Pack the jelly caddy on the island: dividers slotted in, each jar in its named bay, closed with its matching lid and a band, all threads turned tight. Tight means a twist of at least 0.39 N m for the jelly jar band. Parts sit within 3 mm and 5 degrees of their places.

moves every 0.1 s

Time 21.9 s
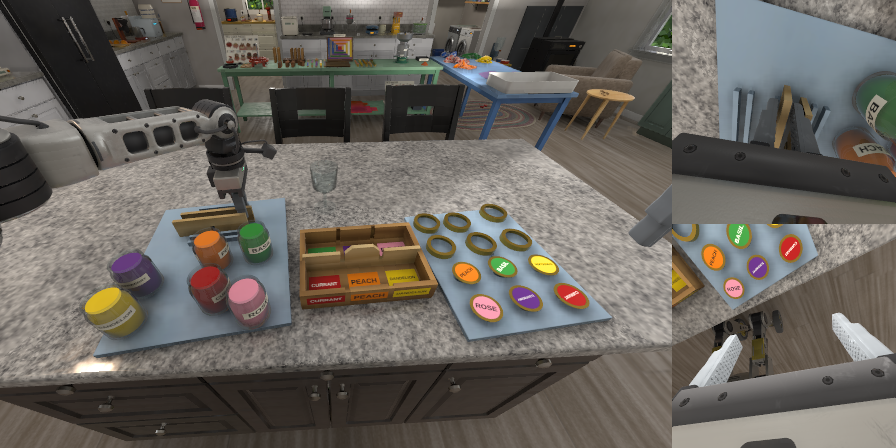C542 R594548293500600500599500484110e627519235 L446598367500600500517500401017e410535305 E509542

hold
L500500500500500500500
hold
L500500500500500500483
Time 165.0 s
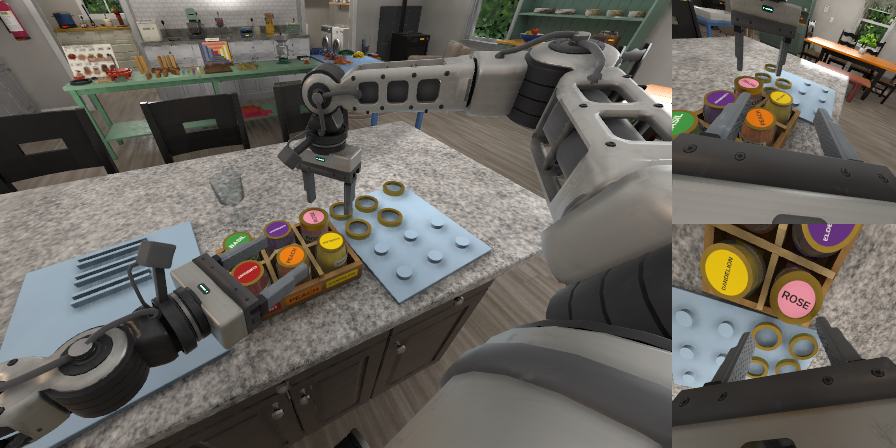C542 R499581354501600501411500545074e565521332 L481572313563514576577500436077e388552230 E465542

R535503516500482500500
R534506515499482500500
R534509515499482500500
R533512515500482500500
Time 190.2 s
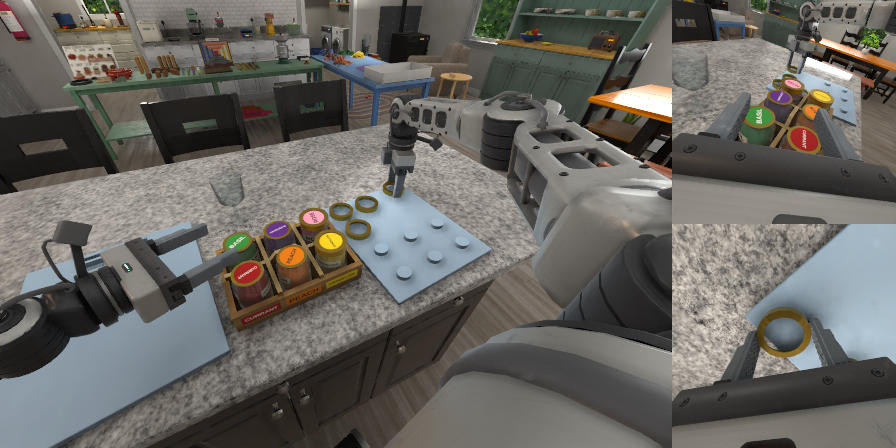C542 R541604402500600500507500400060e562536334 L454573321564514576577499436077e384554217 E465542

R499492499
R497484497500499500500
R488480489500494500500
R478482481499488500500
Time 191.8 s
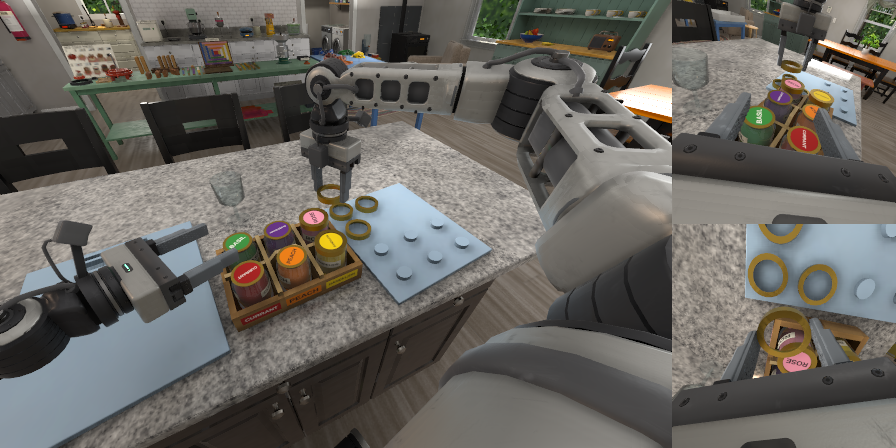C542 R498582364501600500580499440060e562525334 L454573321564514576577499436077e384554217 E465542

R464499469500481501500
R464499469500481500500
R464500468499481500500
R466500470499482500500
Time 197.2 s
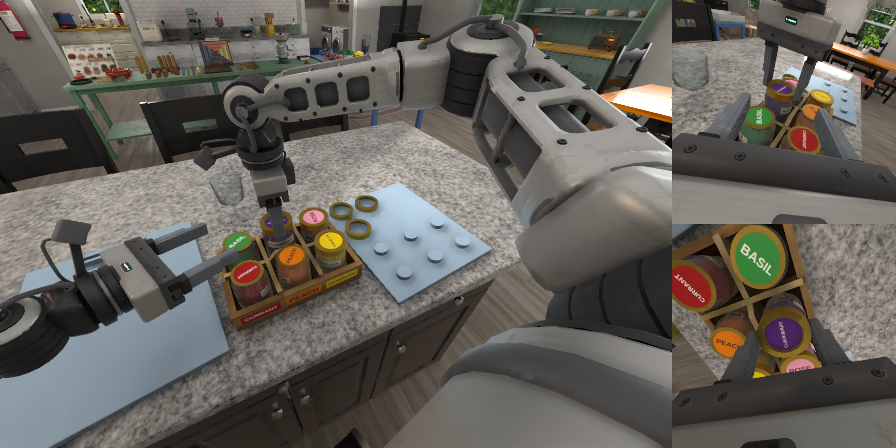C542 R471582341500600500464500593059e543517335 L454572321564514576577499436077e384554217 E465542

R500469500500483500500
R500468501501482500500
R500469500500483501500
R500476500500487500500
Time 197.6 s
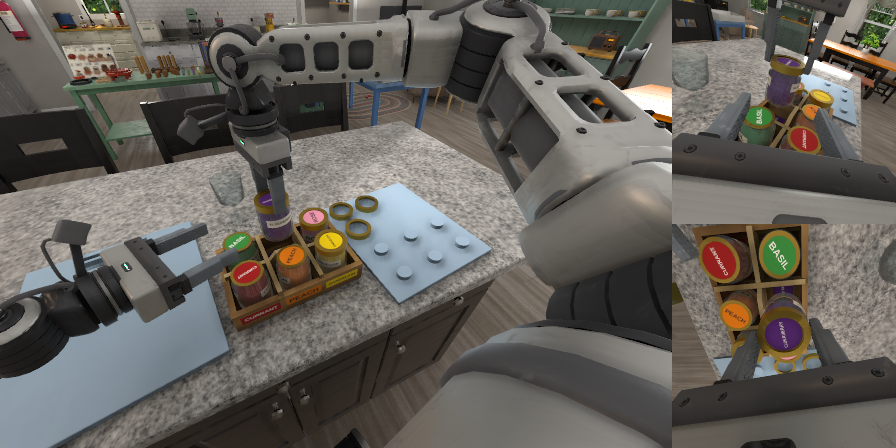C542 R471568341500600500439500579059e543512334 L454572321564514576577499436077e384554217 E465542

R500484500500490500500
R499492500500488500500
R500496500500482500500
R500499500500470500500
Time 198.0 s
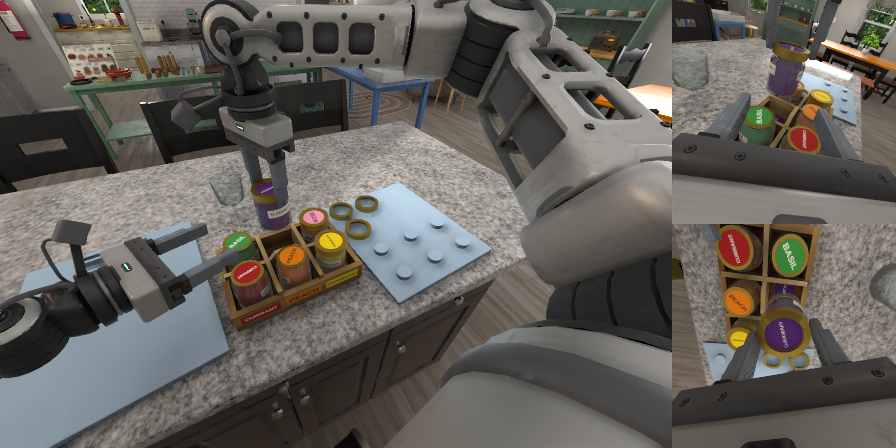C542 R471564341500600500424500565059e543511333 L454572321564514576577499436077e384554217 E465542

R500499500500458500500e499503501
R500499500500452500500
R500499500500450500500
R500499500500449500500
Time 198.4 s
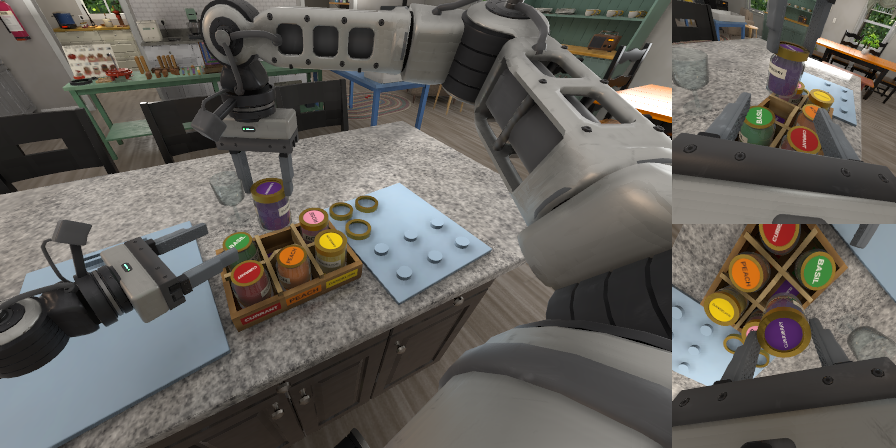C542 R471564341500600500400500502059e543513334 L454573321564514576577499436077e384554217 E465542

R500499500500448500500e501501500
R500499499500448500500
R500499499500448500500
R500499500500449500500
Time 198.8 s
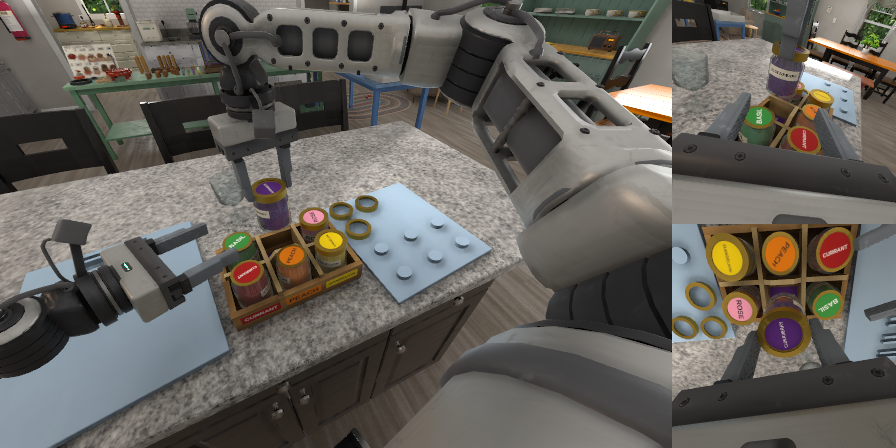C542 R471564341500600500421500439059e543515334 L454572321564514576577499436077e384554217 E465542

R500498500500449501500 L501500500500500501497
R500499500499448500500 L504500504501500501497
R501499500500448500500 L509500510
R500499500500448500500e501500500 L515501518
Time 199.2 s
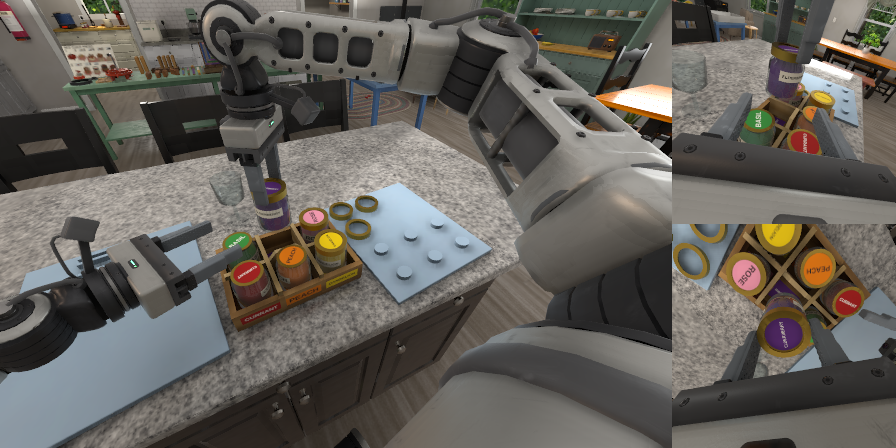C542 R471564341500600500486500401059e543517335 L456572322564514576577501436074e384554220 E465542

R500499500500448500500 L520500524
R500498500500449500500 L523500528
R500499500500449500500 L524500529
R500499500500450500500 L524500528
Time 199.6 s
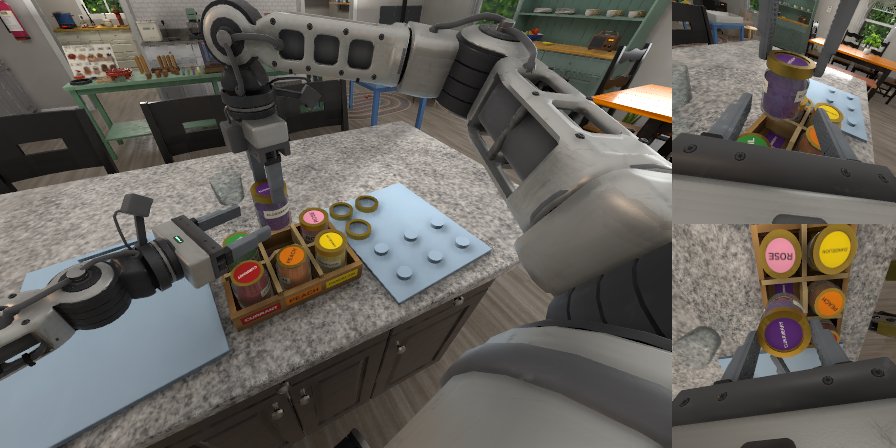C542 R471564341500600500566500425059e543518335 L466573334564514576576501435074e391554234 E465542

R500499499499453500500 L522500526
R500499499499464500500 L516500520
R500498500500477500500 L510500513
R500498500501488500500 L505499506
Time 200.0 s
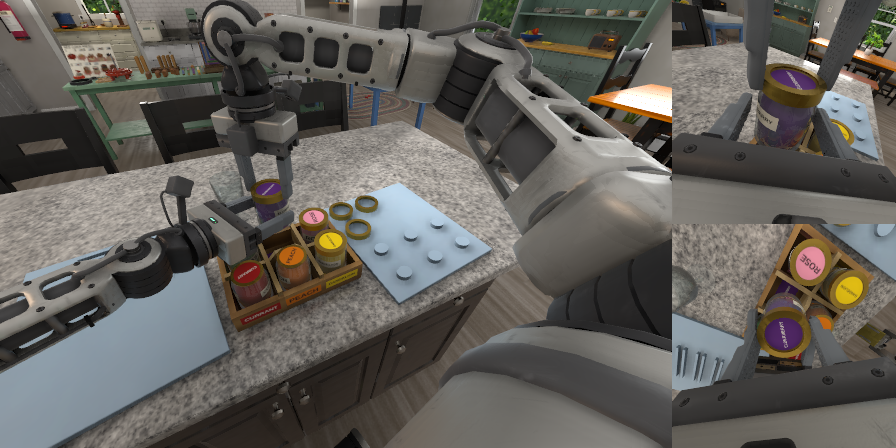C542 R471564341500600499594500467059e542520335 L473573343564514576576501436074e397554243 E465542

L502499502
hold
hold
L500500499500500500480
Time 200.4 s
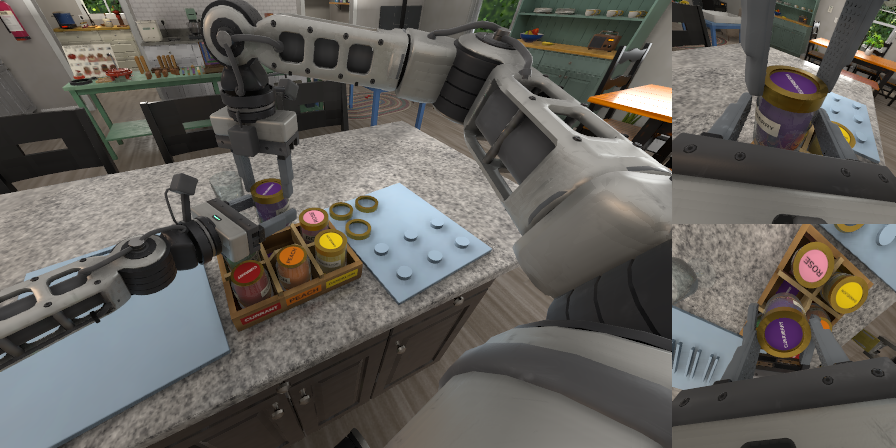C542 R471564341500600500596500474059e542520335 L474573344564514576577501436074e398554244 E465542

hold
hold
hold
R500498500500501500500
R500498500500508500500
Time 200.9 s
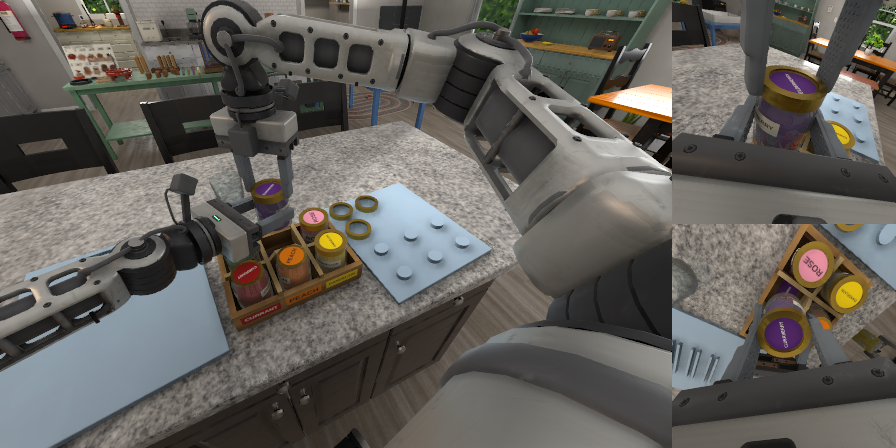C542 R471564341500600500596500472059e542520335 L474573344564514576576501435061e397554244 E465542

R500498500500517500500
R500499500500530500500e501495499
R500499500500542500500
R500498500500549500500
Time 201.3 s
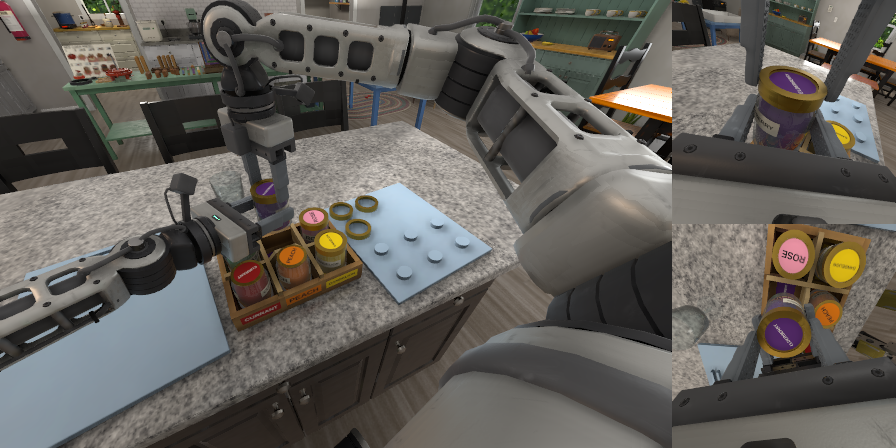C542 R471564341500600500577500436059e543518335 L474573344564514576576500436061e397553244 E465542

R500499500500551500500
R500499500500552500500
R500498500500552500500
R500498500500552500500e500494499
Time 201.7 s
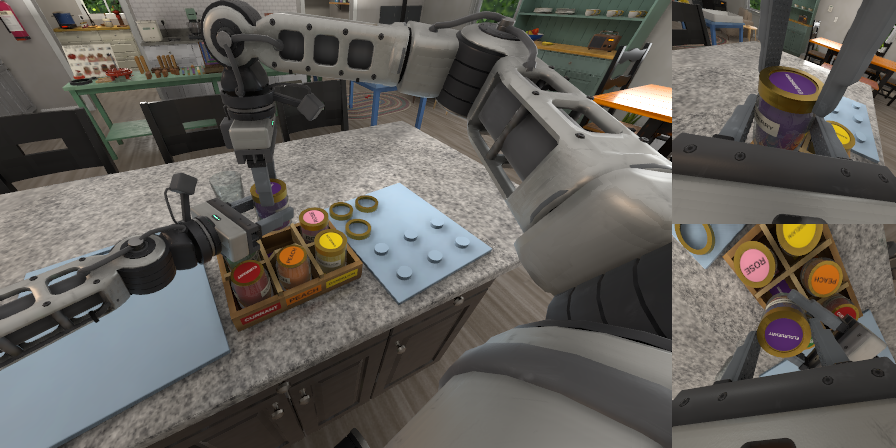C542 R471564341500600500501500400059e543518335 L474573344564514576576500436061e397553244 E465542

R500499500500552500500
R500499500500552500500
R500499500500552500500
R500498500500551500500e501493498
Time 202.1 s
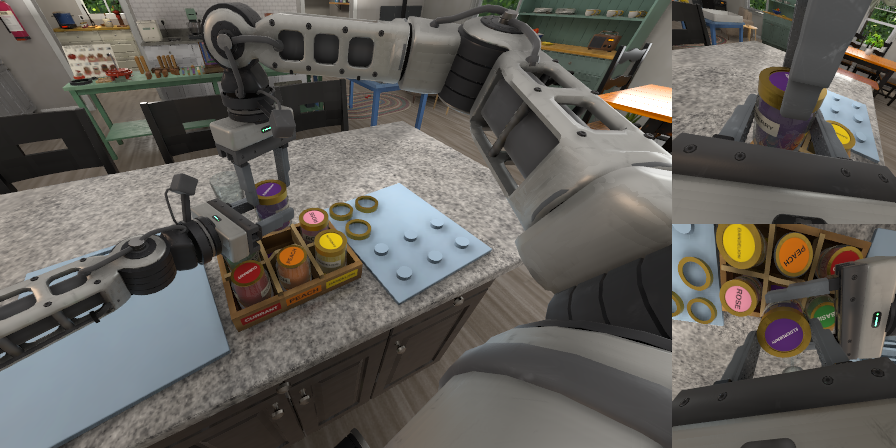C542 R471565341500600500431500428059e543516335 L474573344564514576576500436061e397553244 E465542

R500498500500548500500
R500498500500538500500
R500498500500527500500
R500499500500520500500
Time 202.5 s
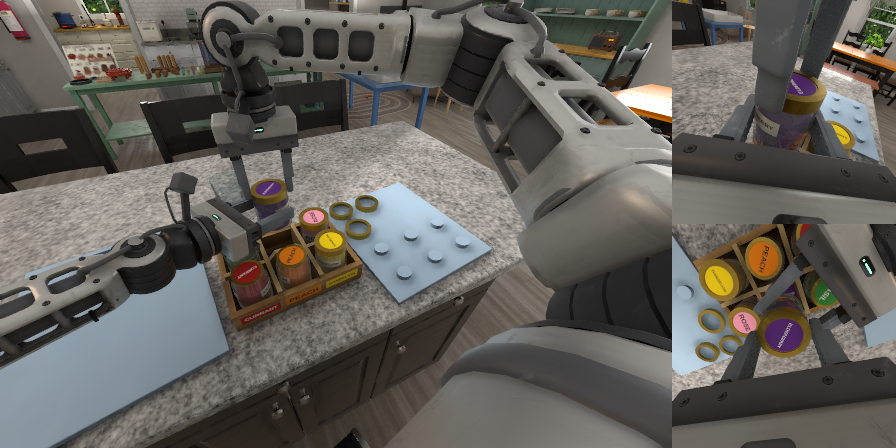C542 R471564341500600500404500471059e543514334 L474572344564514576576500436061e397553244 E465542

R500499500500516500500
R500498501500514500500
R500498501500513500500
R500498501500510500500
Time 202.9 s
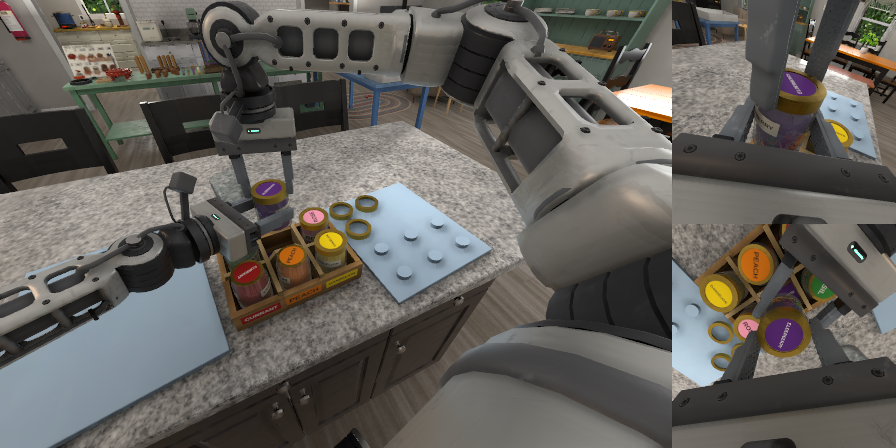C542 R471564341501600500401500485060e543514334 L474572344566514574575500433061e398554244 E465542

hold
L499500501500496500500
hold
L499500501500496500516
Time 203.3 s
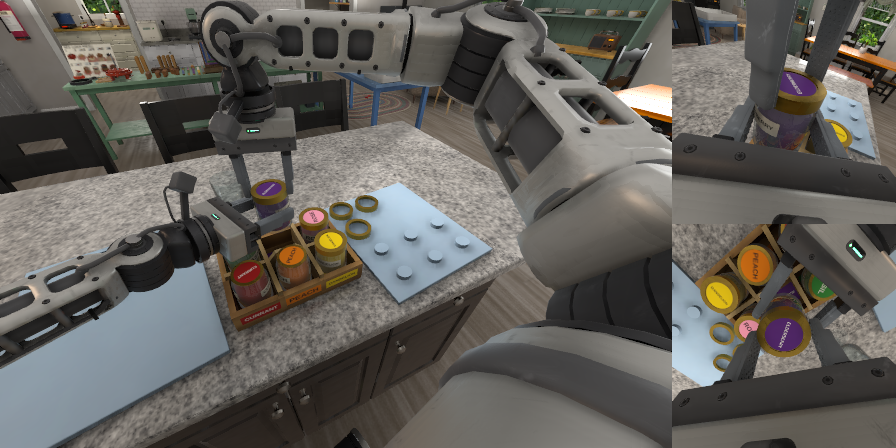C542 R471564341501600499401501487060e543514334 L474572344566514574574500433061e398554244 E465542

hold
hold
hold
L498500499
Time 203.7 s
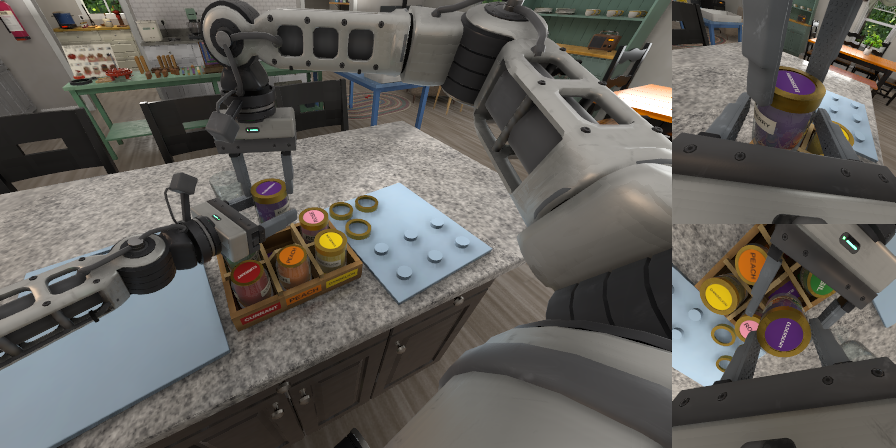C542 R471564341500600500400500491060e543513334 L474572344564514575576500435077e397553244 E465542

L494500494
R500500500 L488500486
R500506499500503500500 L479500474
R500515499500506500500 L474500462
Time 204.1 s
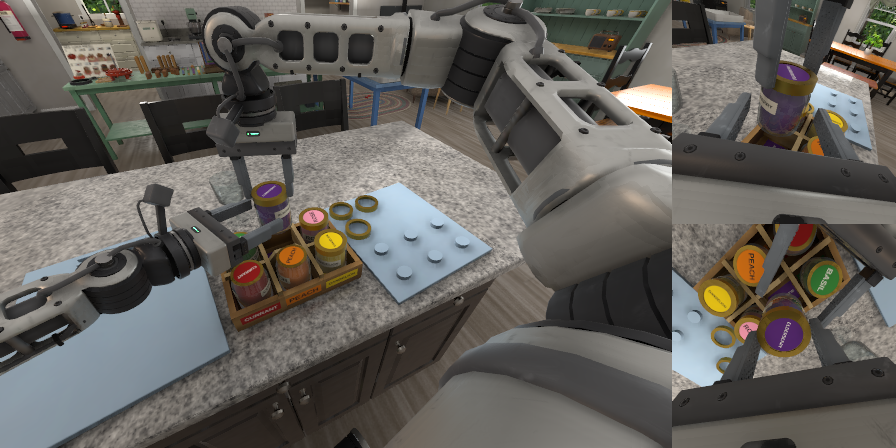C542 R471565341500600500400500493060e543514334 L469573337564514576577500436077e392553238 E465542

R501526500500509500500 L480499453
R501534500500511500500 L491500448
R501537500500508500500 L499500446
R500533500 L502500449
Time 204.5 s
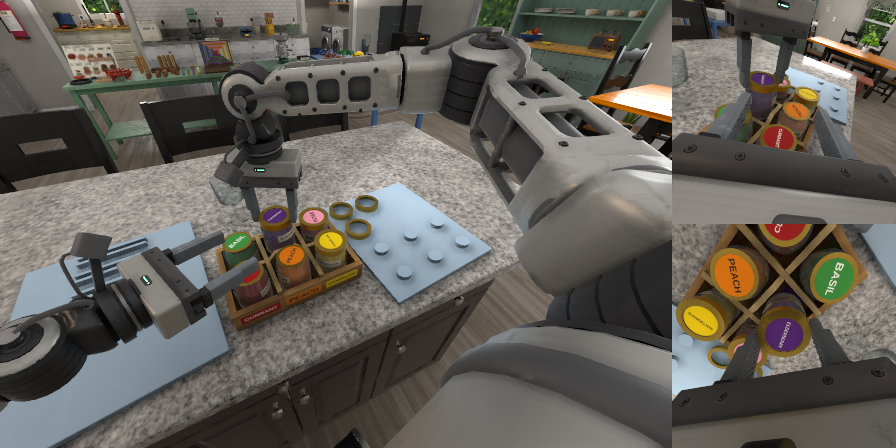C542 R472581341500600500400500506060e543520335 L463572313563514576577500436077e383552219 E465542

R500525499e500507501 L502500461
R500515499 L502500475
R500506500 L502500487
R500502500500500500510 L501500496
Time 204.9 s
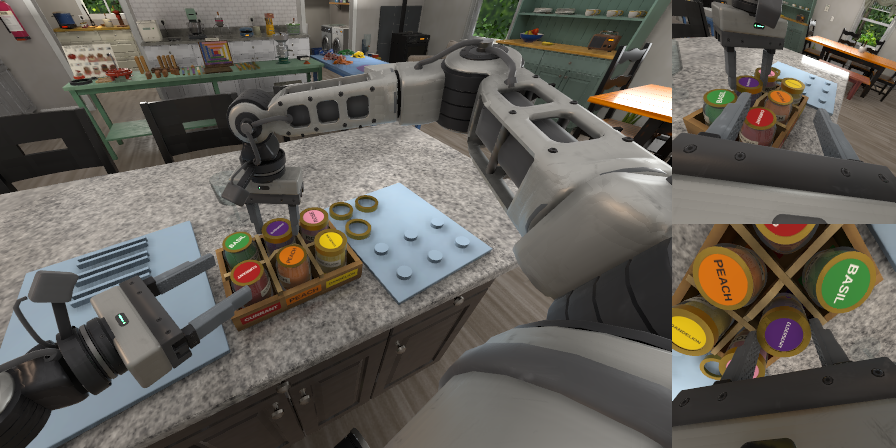C542 R472587341500600500400500506060e543522336 L464572304563514576577500436077e381551209 E465542

R500501500500500500509
hold
hold
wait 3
R501492500
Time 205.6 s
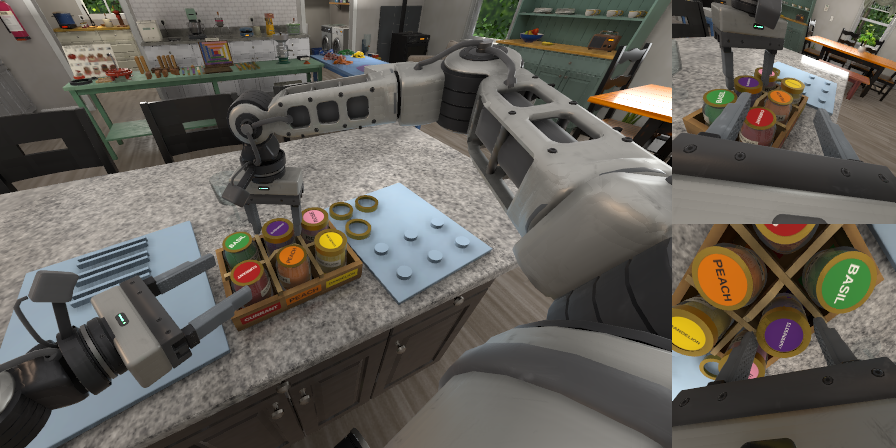C542 R472588341500600500400500506069e543523336 L464572304564514576577500436077e381551209 E465542

R503485501500498500505
R509485504500493500500
R517489507500488500500
R522494510500485500500
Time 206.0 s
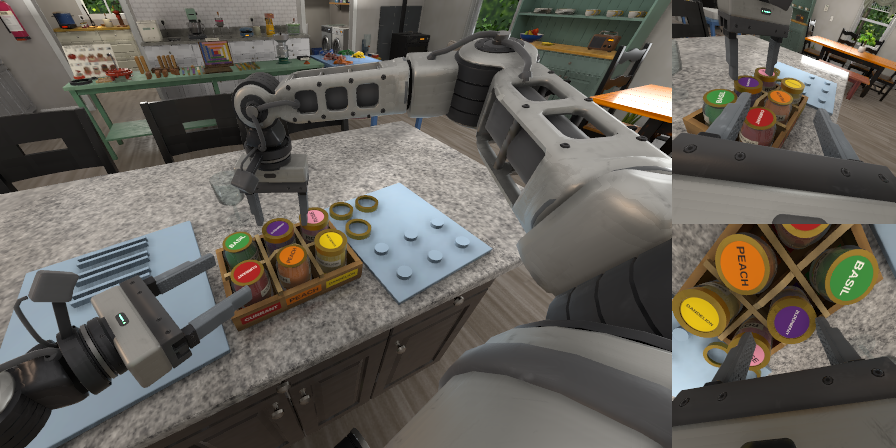C542 R474582342500600500400500499074e547521335 L464572304564514576577500436077e381551209 E465542

R525498511500482500500
R525500511500481500500
R525500511500482500500
R525500511500482500500
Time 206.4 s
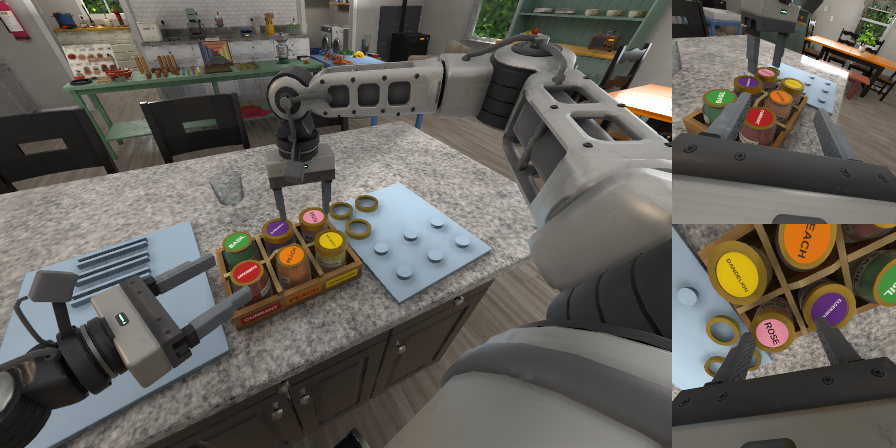C542 R486581347500600500405500470074e557522334 L464572304564514576577500436077e381551209 E465542

R525500511500482500500
R525501511500481500500
R525501511500481499500
R525501511500482499500
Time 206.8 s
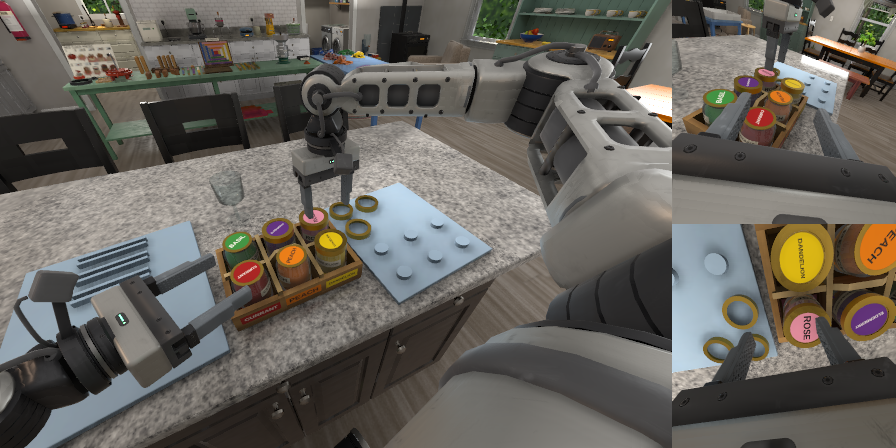C542 R497582352500600500417500444074e566524332 L464572304564514576577500436077e381551209 E465542

R524501511500482500500
R524503511500481500500
R522505510500481500500e515501494
R519509509500482500500
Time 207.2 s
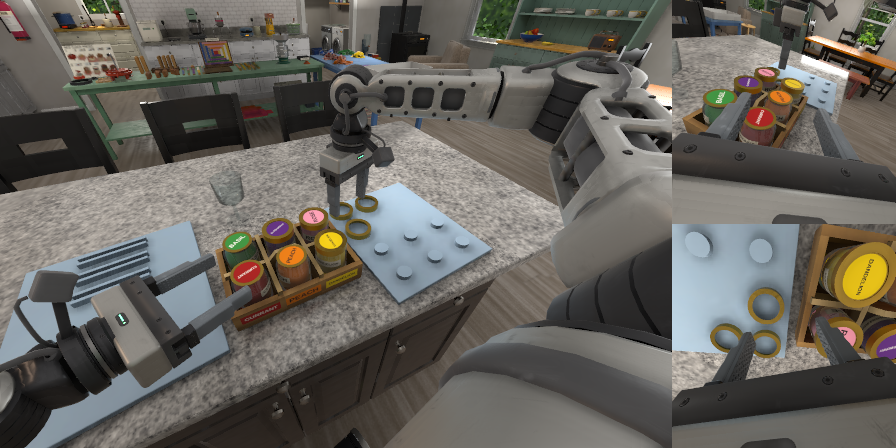C542 R507583357500600500436500424074e574525329 L464573304564514576577500436077e381552209 E465542

R516513507500482500500
R512520505500482500500
R508523503500482500500
R504520501500485500500
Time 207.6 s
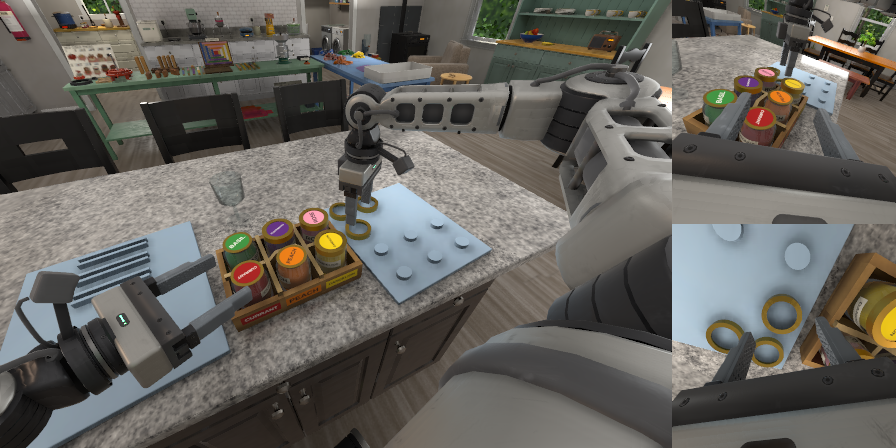C542 R513590359500600500455500411074e578528328 L464573304564514576577500436077e381552209 E465542

R501515501500490500500
R500508501500495500500
hold
hold
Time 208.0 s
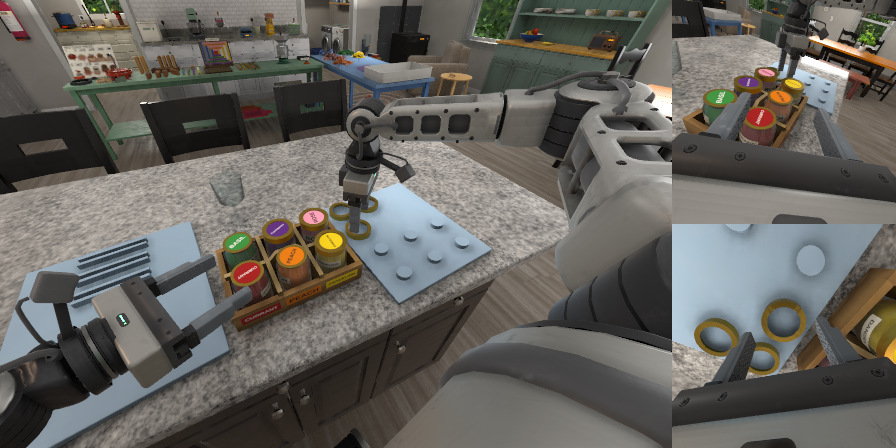C542 R513595359500600500468500405074e577529328 L464573304564514576577500436077e381552209 E465542

R500504500
R500509500
R500515500
R500518500
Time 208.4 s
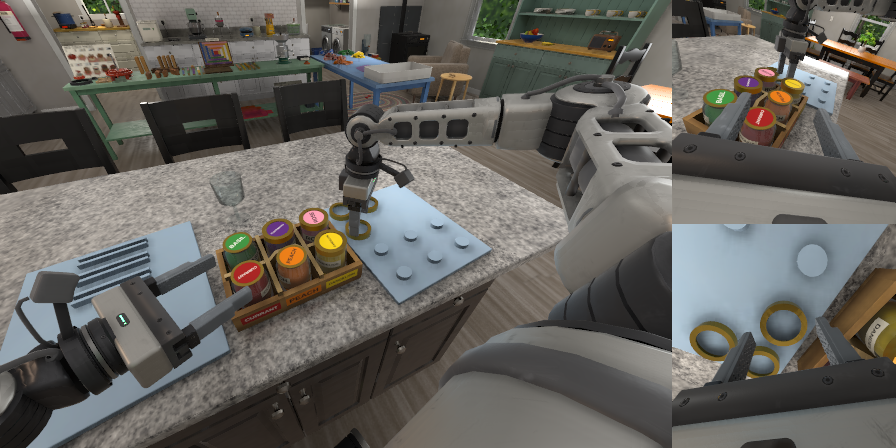C542 R513598359500600499467500405074e577530329 L464573304564514576577500436077e381552209 E465542

R500516500
R500511500
R499506500
hold
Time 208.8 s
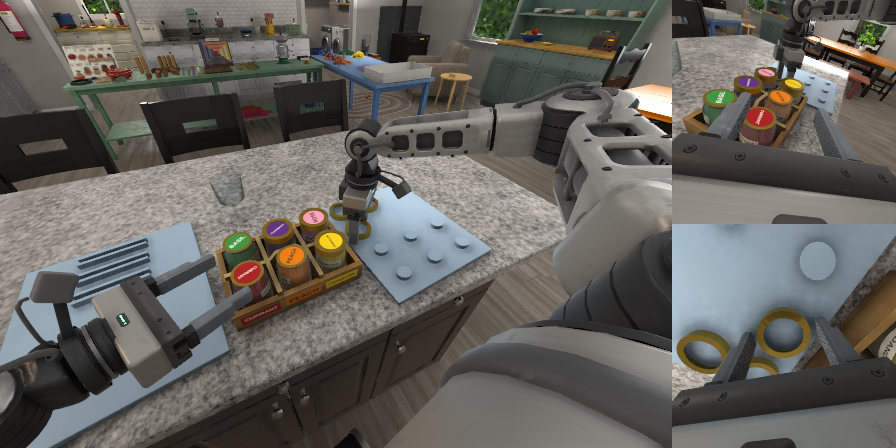C542 R513604359500600499467500405074e576532329 L464573304564514576577500436077e381552209 E465542

hold
R500499500501500500472
hold
R501500500500500500500
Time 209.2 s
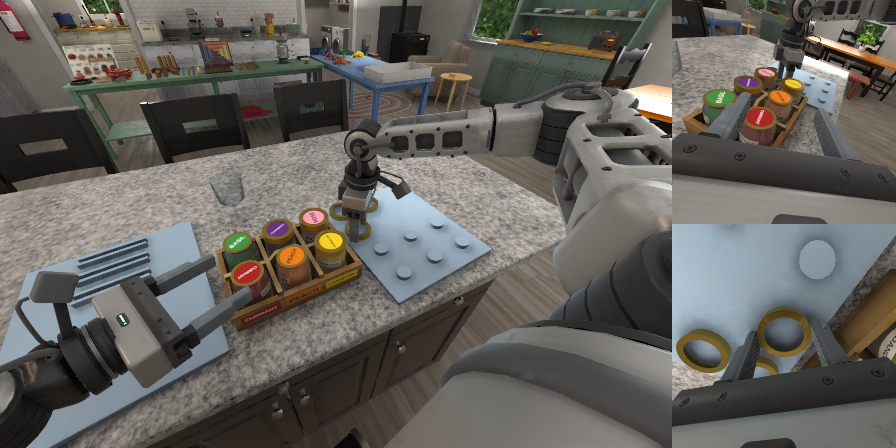C542 R513604359500600500467500405060e576532329 L464573304564514576577500436077e381552209 E465542

hold
hold
hold
R500491500
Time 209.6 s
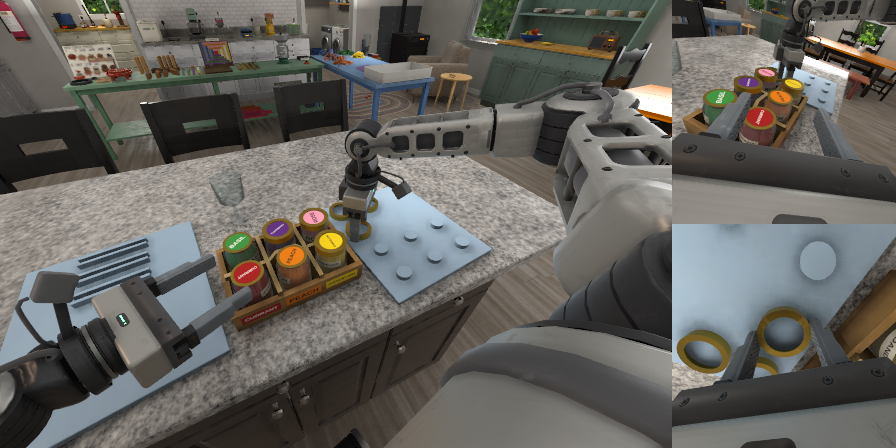C542 R513604359500600500467500405060e576532329 L464573304564514576577500436077e381552209 E465542

R499481500500499500500
R498466498500497500500
R496457495500494500500e502484498
R492461491500488500500
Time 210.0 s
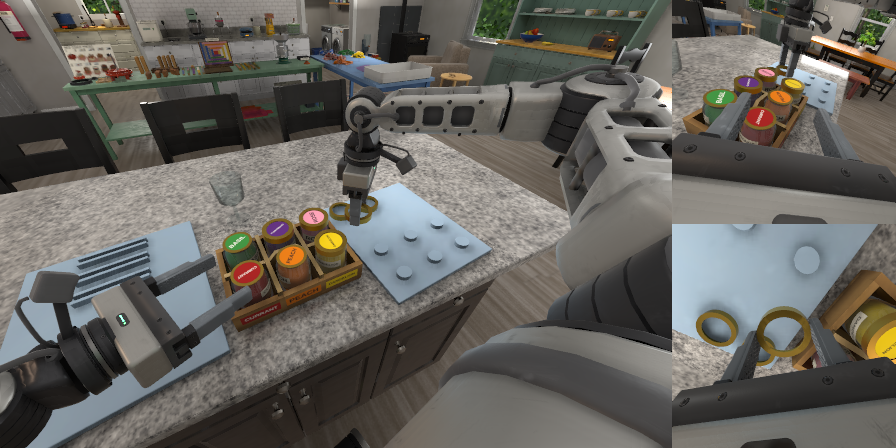C542 R512588358500600501474501403060e578528328 L464573304564514576577500436077e381552209 E465542

R488471487500483500500
R484483483499481500500
R482490481499481500500
R481494479500481500500
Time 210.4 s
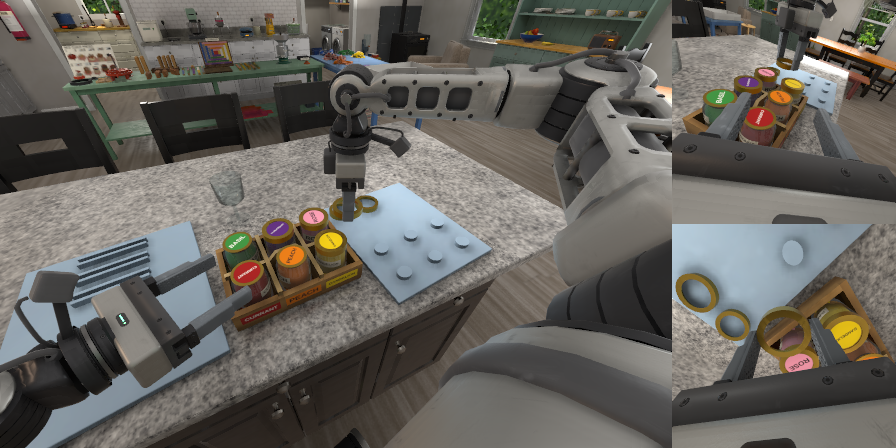C542 R506582352500600500498500400060e575525329 L464573304564514576577500436077e381552209 E465542

R481497479500481500500
R480499478500481500500
R479500477500480500500
R479500477500480500500
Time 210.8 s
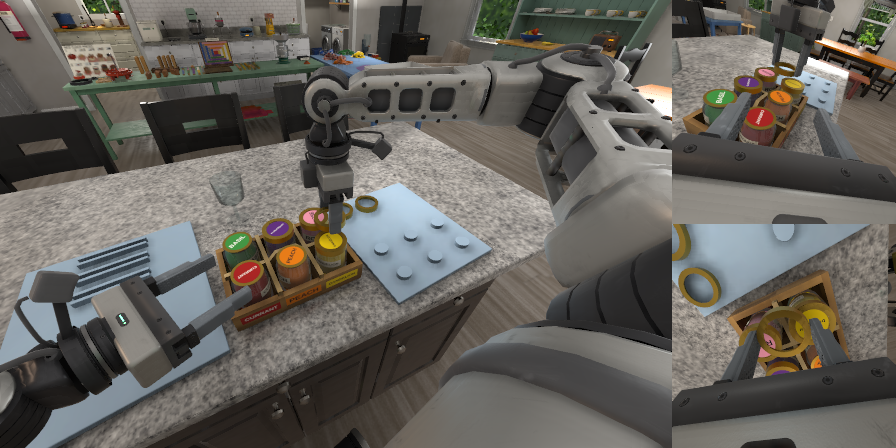C542 R496581341500600500531500405060e569524332 L464573304564514576577500436077e381552209 E465542

R479500477500481500500
R479500477499481500500
R479499478499481500500e480493504
R479499477500481500500e479494504
